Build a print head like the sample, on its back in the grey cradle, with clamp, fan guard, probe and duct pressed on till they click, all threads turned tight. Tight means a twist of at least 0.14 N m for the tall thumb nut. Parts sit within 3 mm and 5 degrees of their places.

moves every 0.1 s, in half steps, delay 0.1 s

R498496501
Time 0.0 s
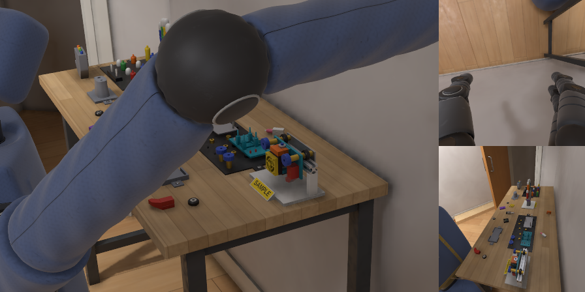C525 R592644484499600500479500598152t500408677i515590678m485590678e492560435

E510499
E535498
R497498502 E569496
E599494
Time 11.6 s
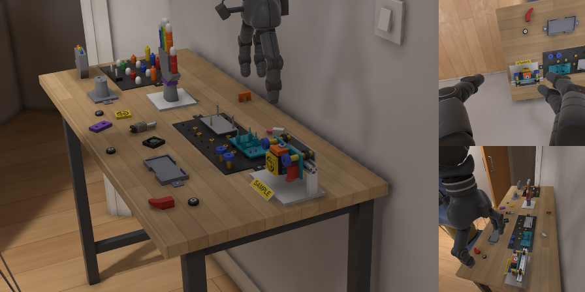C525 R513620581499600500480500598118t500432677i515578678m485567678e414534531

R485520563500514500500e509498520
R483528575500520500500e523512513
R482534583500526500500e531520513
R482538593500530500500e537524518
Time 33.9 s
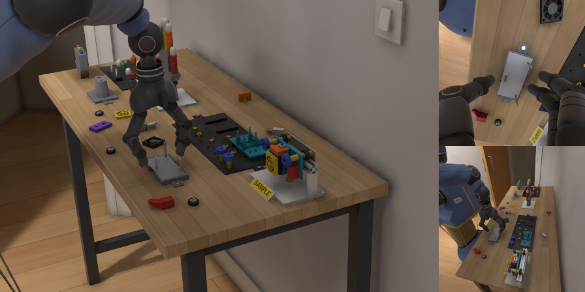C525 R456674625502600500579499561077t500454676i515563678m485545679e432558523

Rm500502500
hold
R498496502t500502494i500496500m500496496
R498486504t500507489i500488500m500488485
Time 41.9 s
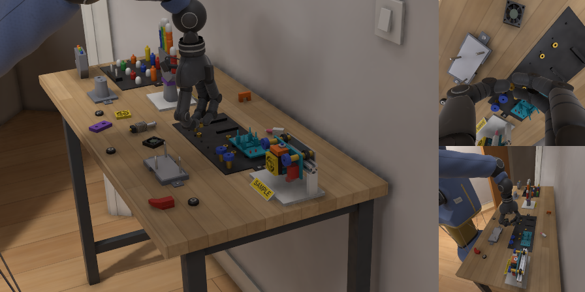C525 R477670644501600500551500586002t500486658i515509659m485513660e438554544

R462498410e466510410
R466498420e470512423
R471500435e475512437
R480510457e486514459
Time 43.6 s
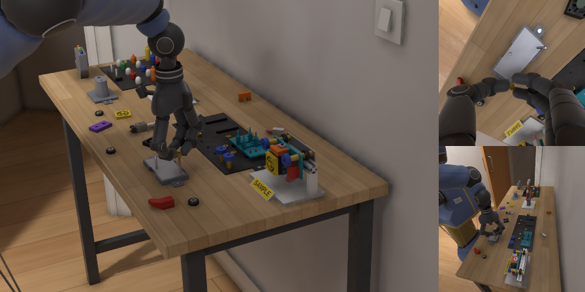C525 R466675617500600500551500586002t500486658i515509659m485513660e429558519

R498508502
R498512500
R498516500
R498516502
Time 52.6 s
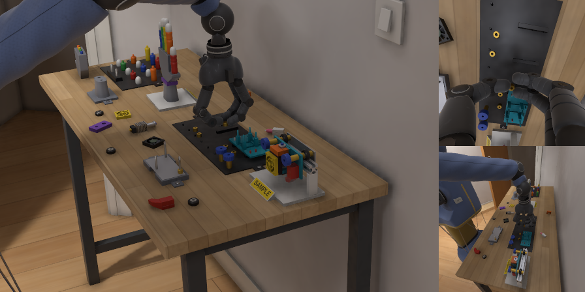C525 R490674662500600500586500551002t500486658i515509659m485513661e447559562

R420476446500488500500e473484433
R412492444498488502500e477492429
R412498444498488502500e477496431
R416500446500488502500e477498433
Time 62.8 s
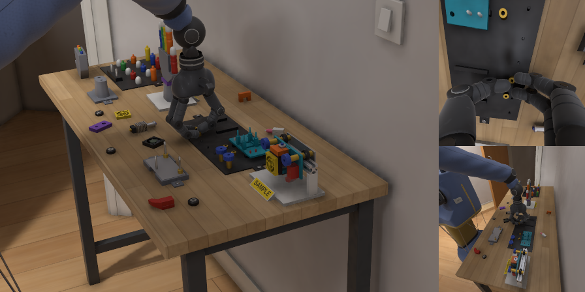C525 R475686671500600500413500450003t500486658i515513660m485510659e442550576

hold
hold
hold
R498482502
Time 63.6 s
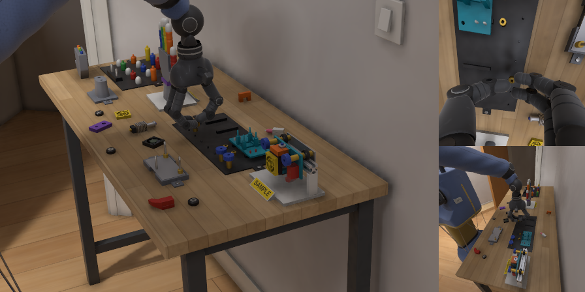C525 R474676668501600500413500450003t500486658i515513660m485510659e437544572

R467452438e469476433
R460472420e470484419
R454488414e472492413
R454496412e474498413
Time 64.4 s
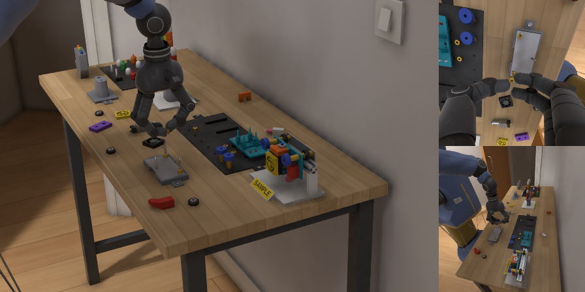C525 R457669633501600500413501450003t500486658i515513660m485510659e425544533

R470516447
R481522469498500502500
R491524488
R496516498
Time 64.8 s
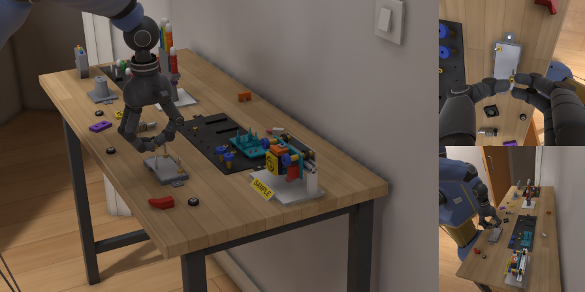C525 R453674625500600500413500450003t500486658i515513660m485510659e425548526

R498506500
hold
hold
hold
R498500500
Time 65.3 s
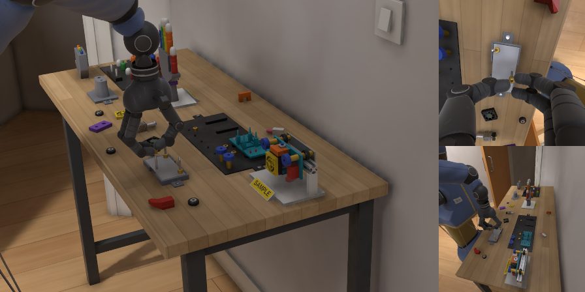C525 R453675624500600500413500450003t500486658i515513660m485510659e425548526

R498502500
R498502500
R498502500
R498504500
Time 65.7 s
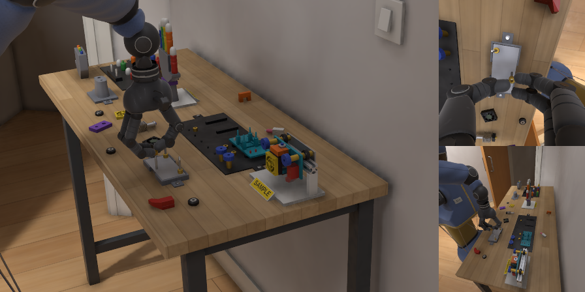C525 R453676624500600500413500450003t500486658i515513660m485510659e425549526

R498506502e514520491
R498506502e519528487
R498508502e519528489
R498512502e516522493
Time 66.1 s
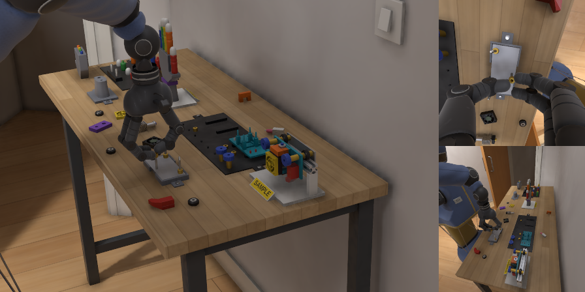C525 R453678624500600500413500450003t500486658i515513660m485510659e428553524

R498516502
R498518502t500501500i500497499
R496518502
R496516500
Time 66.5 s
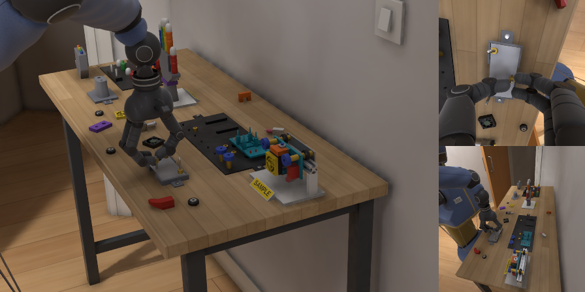C525 R453681624500600500413500450003t500486658i515513660m485510659e431555525

R498516500
R498510502
R498502502
hold
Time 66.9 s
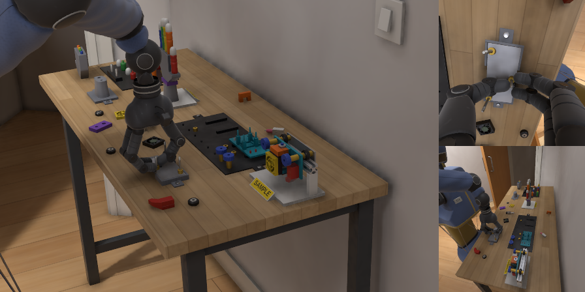C525 R453685624500600500413500450003t500485659i515512660m485510659e432557525

hold
Ri500498499
Rt500501500i500499500
Rt500499500i500501500m500501500
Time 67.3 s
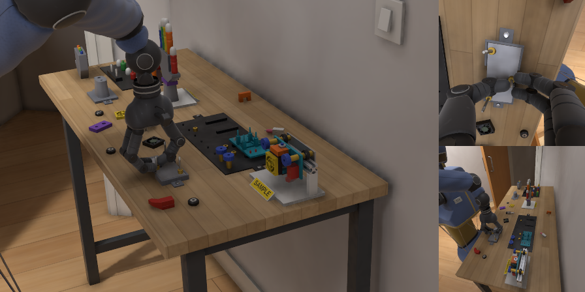C525 R453685624500600500413500450003t500485659i515512660m485510659e432557525

Rt500497500i500502500m500503500
Rt500496500i500504500m500504500
Rt500495500i500505500m500505500
Rt500491500i500510500m500511501
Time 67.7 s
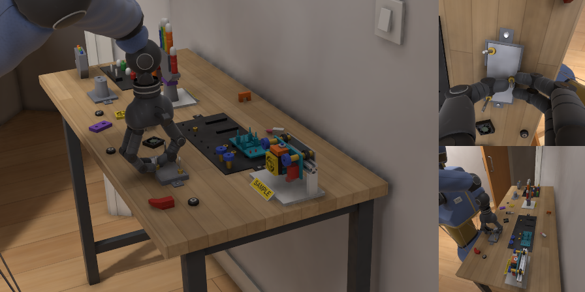C525 R453685624500600500413500450007t500483659i515514660m485512659e432557525

Rt500493500m500510501
hold
hold
hold
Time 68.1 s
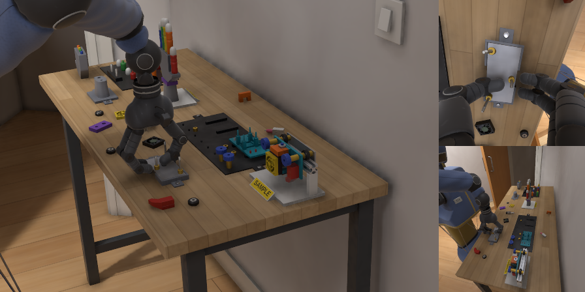C525 R453685624500600500413500450025t500475659i515523660m485522660e432557525

Rm500501500
R498494502
R498478502
R496458502
R490442508e474472495
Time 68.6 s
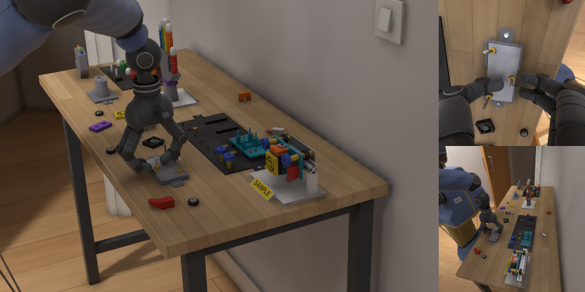C525 R453683624500600500413500450027t500474659i515524661m485524660e432556525

R481436519e474466505
R458456544e491472528
R437484565e510480550
R426498577e517482563
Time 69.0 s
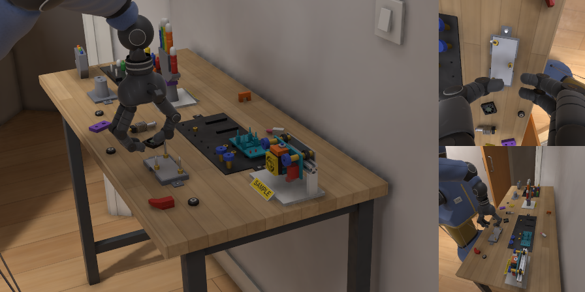C525 R448672629500600500413500450027t500474659i515524661m485524660e427549527

R424500577e517484565
R423502573e517486567
R429508569e519492567
R443524555e525504559
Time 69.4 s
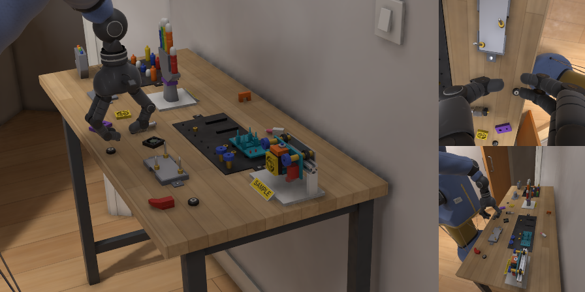C525 R432672645501600499413500450027t500474659i515524661m485524660e430544543

R462540540e530518547
R479542521e529524527
R490532510e522522511
R494516504e514514501
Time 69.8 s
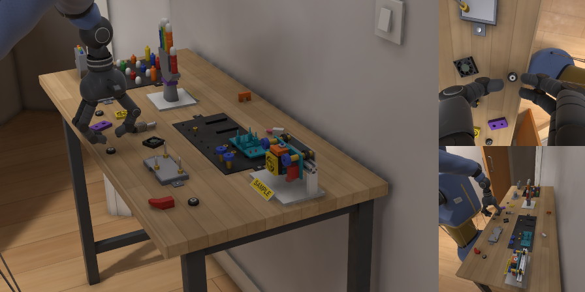C525 R424679653500600499413500450027t500474659i515524661m485524660e435546555

R496506502e508508496
hold
hold
hold
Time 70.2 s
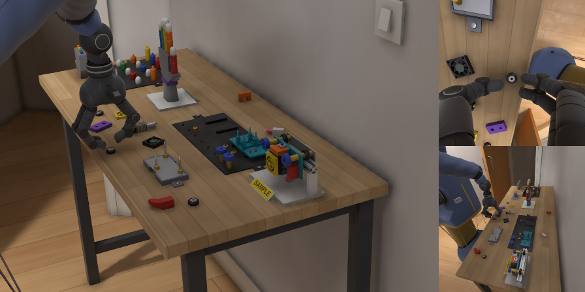C525 R423682654500600500413500450027t500474659i515524661m485524660e437547556

R500514500
R500530498
R500532500
R500522500
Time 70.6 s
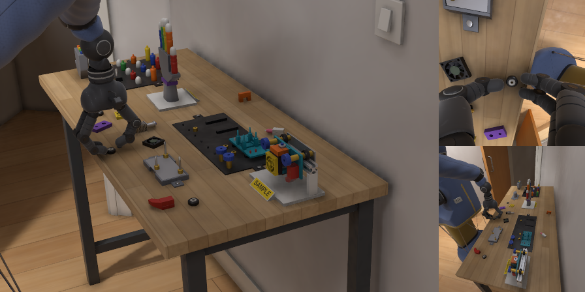C525 R423687653500600500413500450027t500474659i515524661m485524660e439549557

R498512502
hold
hold
R498502500t500504501i500496501m500497501
R498500500t500505500m500496500
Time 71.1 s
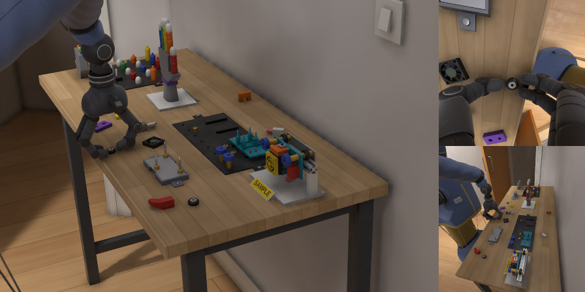C525 R424688653500600500413500450027t500474658i515524659m485524659e440551558

R498498500i500495500m500495500
Rt500503500i500495500m500495500
Rt500503500i500495500m500496500
Rt500503500i500495500m500495500
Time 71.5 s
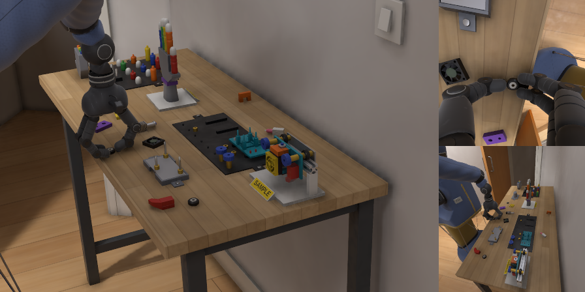C525 R424688653500600500413500450016t500479659i515518660m485518660e440551558

Rt500498500i500495500m500500501
Rt500500499i500500499m500499499
R498498502t500502498i500500499
R498482502e490490492
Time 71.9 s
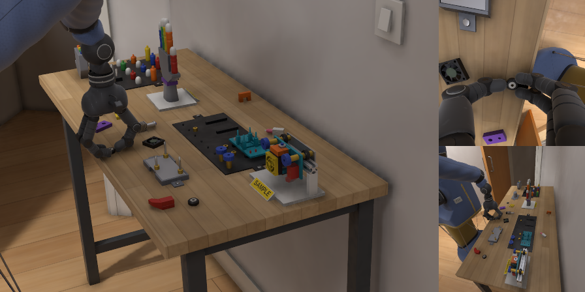C525 R424688653500600500413500450014t500479658i515515660m485517660e440551558

R498464500t500503500i500499500m500499500e481480483
R504444496t500502500m500498500e473476469
R515432489e466474456
R537436470e465482438
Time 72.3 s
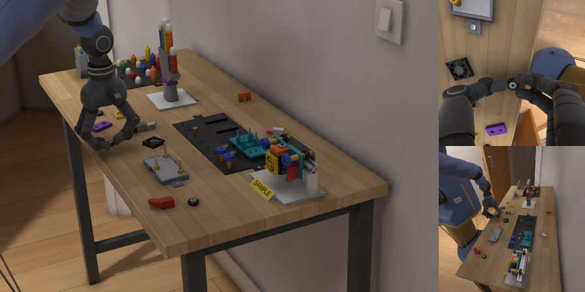C525 R424681653500600500413500450014t500480658i515516660m485517660e436547555

R558448453e471496425
R573468441t500502499i500498499m500497499e479510425
R579488436i500497499e487518431
R581496434e491522438
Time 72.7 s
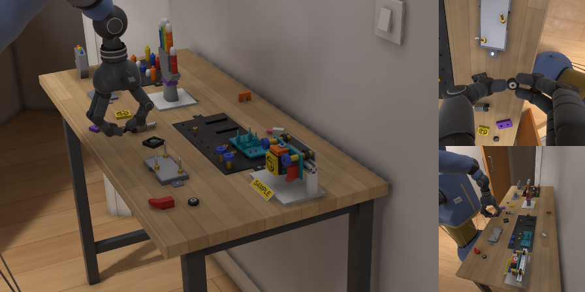C525 R438670641500600500413500450013t500480658i515516660m485517660e429546536

R581498432i500498499e491520442
R579498434e490520448
R577498435e492520456
R571500443e494518464
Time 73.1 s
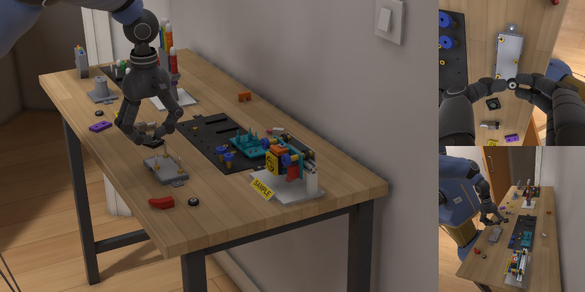C525 R456670627499600501413500450013t500480658i515515660m485516660e426551524

R558502453e497514474
R538508468
R521514483
R508514494
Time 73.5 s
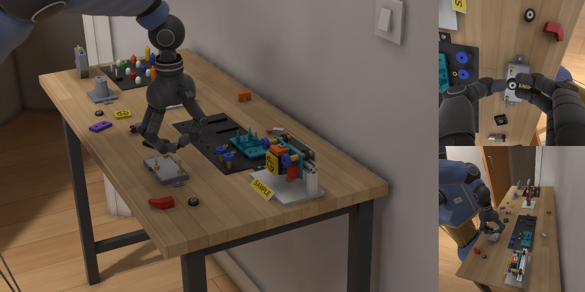C525 R467671618499600500413499450013t500480658i515515660m485516660e426553520

R502506500
hold
hold
R498498500
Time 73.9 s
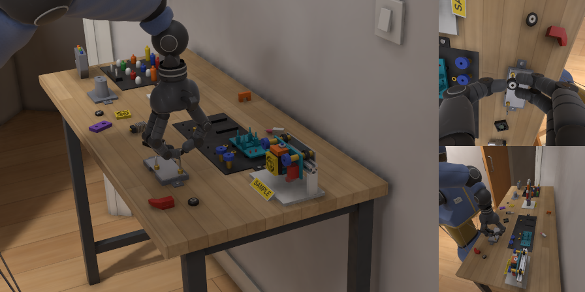C525 R468673617500600500413500450013t500480658i515515660m485516660e427554520

R498500498
R498502498
R498504500
R498504502
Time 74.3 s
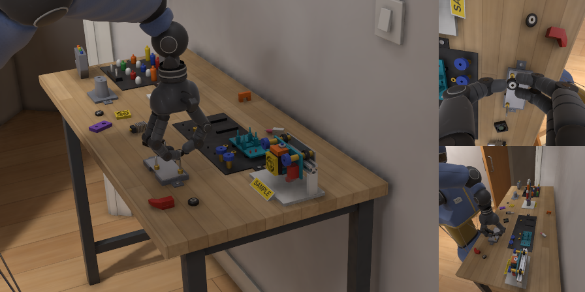C525 R468674616500600500413500450013t500480658i515515660m485516660e427554520

R498504502
R498506502
R498508502
R498512502
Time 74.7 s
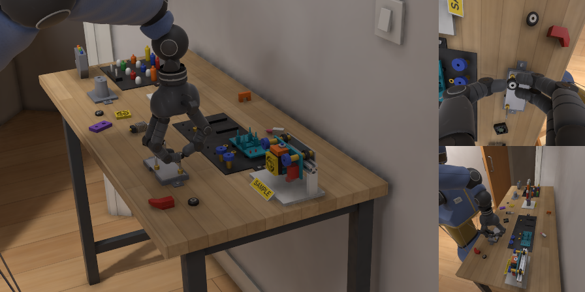C525 R468676616500600500413500450013t500480658i515515660m485516660e428555520

R498514502
R496516500
R496518500
R498518502
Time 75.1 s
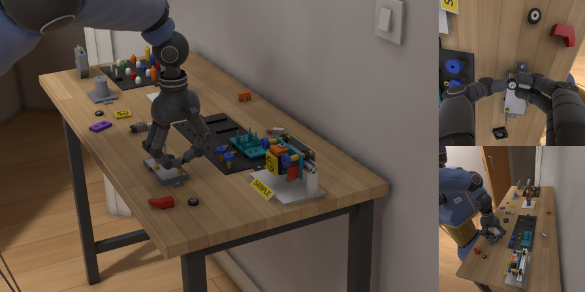C525 R468680616500600500413500450013t500480658i515515660m485516660e430557520

R498516502e506508500
R498508502
hold
R498498500
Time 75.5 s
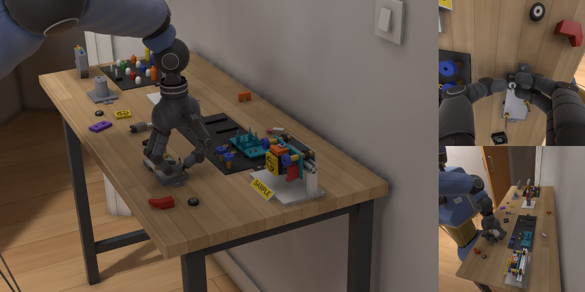C525 R468683616500600500413500450013t500480658i515515660m485516660e430558520

Ri500499500m500497498
Rt500502500
Rt500501500m500499500
Rt500499500i500501500m500501500
Rt500498500i500502500m500502500
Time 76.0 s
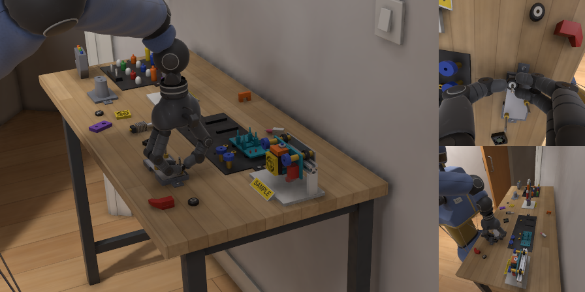C525 R468683616500600500413500450013t500480659i515515660m485516660e430558520

Rt500496500i500504500m500504500
Rt500495500i500505500m500505500
Ri500507500m500506500
Rt500499500
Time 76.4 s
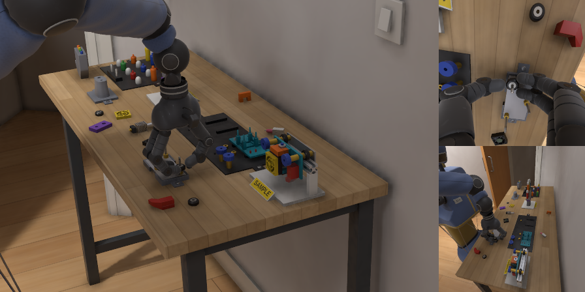C525 R468683616500600500413500450023t500475659i515520660m485521660e430558520

hold
hold
R498494502
R498476502
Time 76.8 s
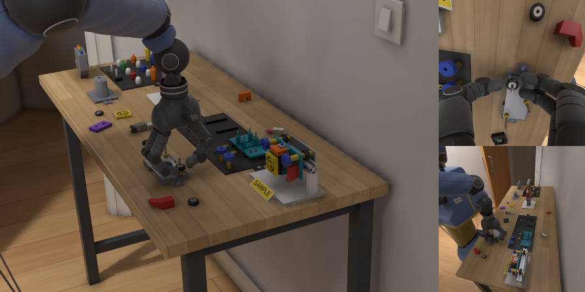C525 R468683616500600500413500450027t500475659i515524660m485524660e430558520

R496456504
R489440514
R481438531e483468515
R463460560e500470540
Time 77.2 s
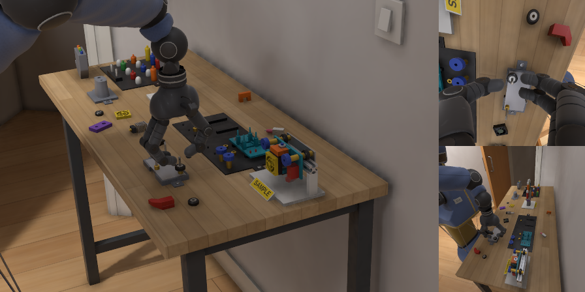C525 R467673618500600500413500450027t500475659i515524660m485524660e427553521

R446484584e517478559
R442498593e525486567
R442498593e523488569
R440498593e523488571
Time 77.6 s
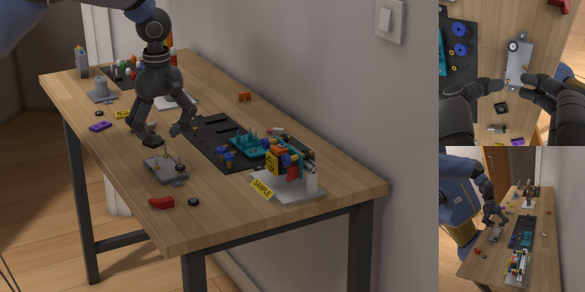C525 R456670635500600499413500450027t500475659i515524660m485524660e430547537

R440498593e521490575
R440498593e521492577
R440498595e518494579
R442498595e516494583
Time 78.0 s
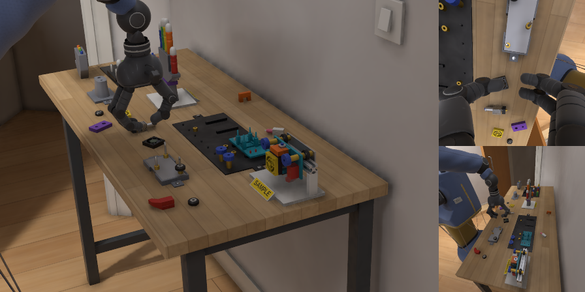C525 R443670656501600499413500450027t500475659i515524660m485524660e434544556

R442500593e512496585
R442500593e510498587
R440498593e508498586
R440498593e504500588
